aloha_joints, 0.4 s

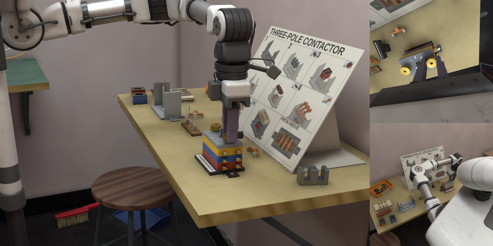R joints 21 99 93 90 81 86 -82, 467 -510 84, 0 0 -100, -47 -88 1, 23. Torso joints 592. Base. Camera -183 -1173 424, 59 74 -32, 78 -62 0
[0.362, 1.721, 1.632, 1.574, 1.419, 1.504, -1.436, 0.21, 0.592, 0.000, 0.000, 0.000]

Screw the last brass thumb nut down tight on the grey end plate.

[0.357, 1.693, 1.603, 1.579, 1.444, 1.534, -0.512, 0.12, 0.592, 0.000, 0.000, 0.000]
